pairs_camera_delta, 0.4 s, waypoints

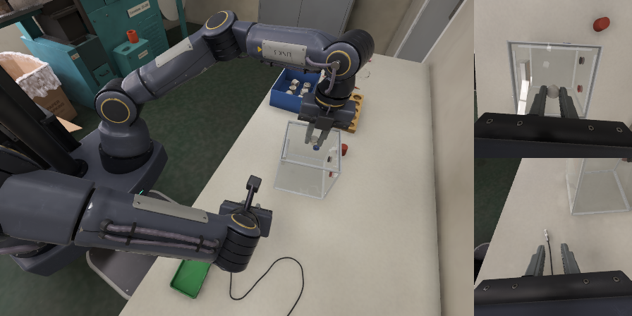R 34 127 573, 17 -4 98, 97 19 -16, 27. L 200 -48 570, 1 61 79, 95 24 -20, 21. Camera 596, -1 -61 -79

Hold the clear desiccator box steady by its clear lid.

L: position x=+0 y=+0 z=+0 rotation rx=+0.0 ry=-0.7 rz=-0.8 grip=+20
